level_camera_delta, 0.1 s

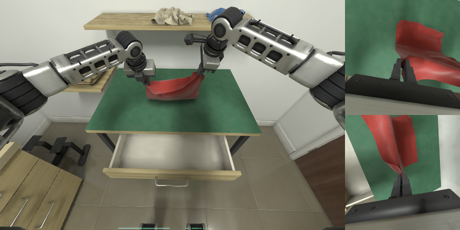R 116 295 486, -13 91 40, 2 -40 92, 3. L -119 351 491, 5 91 40, 100 -6 -1, 10. Base. Head 0 50. Camera 1349, 0 77 64, 100 0 0

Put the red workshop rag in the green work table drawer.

R500523478489500500500 L500521480489501500496 B500500500
